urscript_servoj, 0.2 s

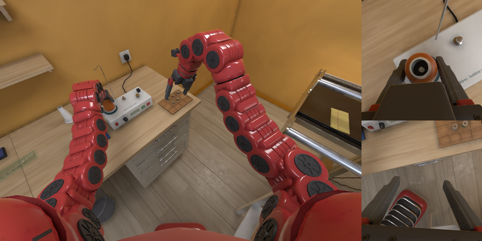R joints 41 29 -36 12 7 -40 -172, 651 12 307, 19 27 -94, 47 -87 -15, 80. L joints 48 21 -21 11 -20 -27 3, 779 413 141, 51 19 -84, 34 -94 0, 52. Torso joints 790. Camera 161 0 750, 62 -1 -79, -2 -100 0
servoj([0.7217, 0.5136, -0.6358, 0.2086, 0.1150, -0.6940, -2.9938]) # right
rq_move(0) # right
servoj([0.8306, 0.3741, -0.3609, 0.1919, -0.3520, -0.4673, 0.0588]) # left
rq_move(89) # left
set_torso([0.790])

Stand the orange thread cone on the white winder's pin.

servoj([0.8428, 0.3734, -0.3680, 0.1878, -0.3572, -0.4620, 0.0625]) # left
rq_move(120) # left
